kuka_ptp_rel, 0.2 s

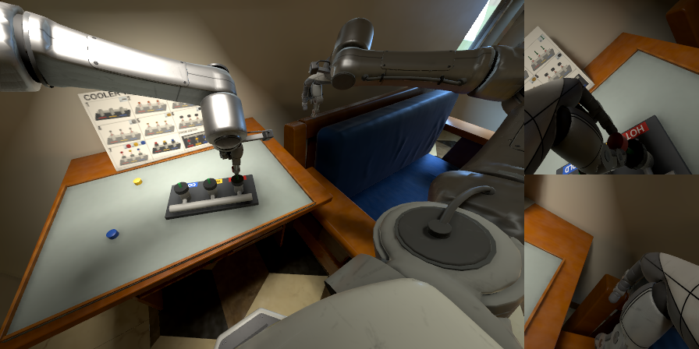R joints 69 104 -62 124 75 -65 61, 569 -483 228, 0 0 -100, 97 -26 0, 29, tips 14 20 134, 17 82 135, 7 47 80, -11 43 71. L joints 118 21 -94 95 -102 64 -88, 520 -170 139, 0 0 -100, -97 23 0, 11, tips 15 -31 134, 17 -68 135, 7 -49 68, -11 -47 60. Torso joints 621. Base. Camera 126 -43 503, 62 -35 -70, -49 -87 0

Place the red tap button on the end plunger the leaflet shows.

L: PTP_REL {A1 -0.62, A2 -0.45, A3 -0.55, A4 0.33, A5 -1.07, A6 -0.34, A7 1.03}
L: GRIP(0.0)
